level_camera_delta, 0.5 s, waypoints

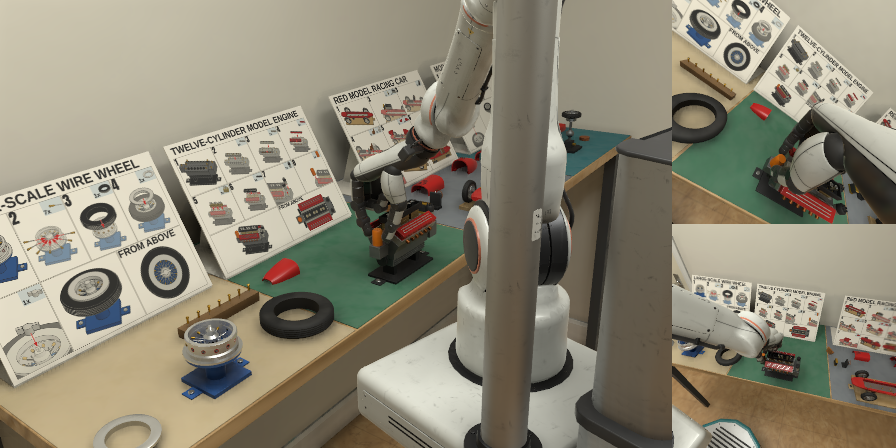R 56 526 1239, -4 100 2, -78 -5 62, 10, tips 22 44 177, 22 89 179, 9 62 103, -14 58 90, -31 56 81. Base. Camera 641, -2 38 92, 100 5 0

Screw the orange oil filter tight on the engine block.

R508458493500498500519t499487500i500513500m499500503r499500504l501499503 B500501500
